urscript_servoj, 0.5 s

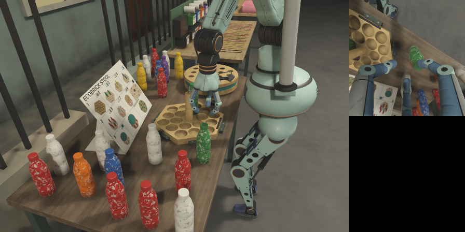R joints -66 29 106 -9 43 -18, 192 442 226, 0 -1 -100, 0 100 -1, 50, tips 0 -33 147, 29 17 146, -28 16 146. Torso joints 298. Base. Camera 12 1261 724, 30 -79 -54, -94 -33 -4
servoj([-1.1495, 0.5051, 1.8447, -0.1570, 0.7588, -0.3059])
rq_move(166)
set_thumb([0.000, -0.033, 0.147])
set_index([0.029, 0.017, 0.146])
set_middle([-0.028, 0.016, 0.146])
set_torso([0.298])
set_base([0.000, 0.000, 0.0000])

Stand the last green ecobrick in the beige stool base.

servoj([-1.1847, 0.5957, 1.7122, -0.1471, 0.7963, -0.2830])
